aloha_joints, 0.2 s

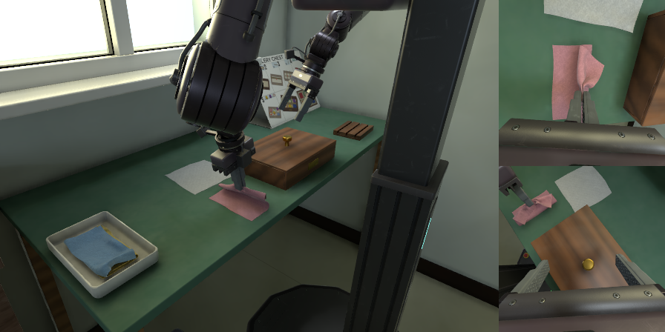R joints 11 80 -69 130 -17 -26 48, 274 -181 184, 27 38 -88, 82 -57 0, 110. L joints -4 32 -42 99 -51 -51 91, 264 86 55, -2 -22 -98, -8 -97 22, 2. Torso joints 889. Base. Camera -196 668 482, 53 -72 -45, -81 -59 0
[-0.072, 0.554, -0.728, 1.722, -0.892, -0.899, 1.592, 0.02, 0.195, 1.402, -1.206, 2.270, -0.291, -0.452, 0.844, 1.00, 0.889, 0.000, 0.000, 0.000]

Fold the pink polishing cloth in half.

[-0.090, 0.590, -0.702, 1.691, -0.864, -0.761, 1.535, 0.01, 0.195, 1.401, -1.206, 2.270, -0.292, -0.452, 0.844, 1.00, 0.889, 0.000, 0.000, 0.000]
